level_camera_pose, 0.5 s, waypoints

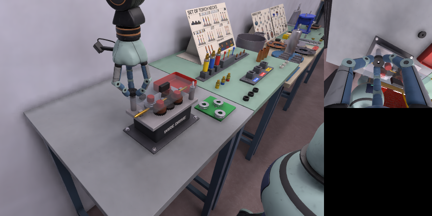R -79 304 504, 0 100 -1, 71 1 70, 24, tips 0 -19 146, 18 11 146, -18 7 147. Base. Camera 467, 2 59 81, 100 -3 0
R480576376500600499571501570024t500500500i500500500m500500500 B500500500

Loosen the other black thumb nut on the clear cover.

R480576376500600500462500592008t500508496i487492493m515495492
